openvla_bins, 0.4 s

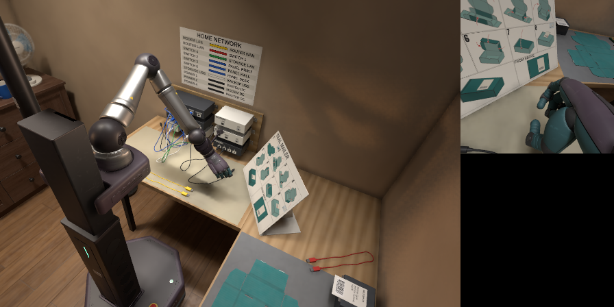R -22 95 1252, 21 57 79, 62 55 -56, 10, tips 17 29 106, 18 65 108, 6 43 74, -10 40 66, -22 39 59. Base. Camera 997, 9 -76 -64

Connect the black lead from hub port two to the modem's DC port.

136 116 185 128 101 110 26 128 128 128 128 128 128 128 128 128 128 128 128 128 128 128 128 128 128
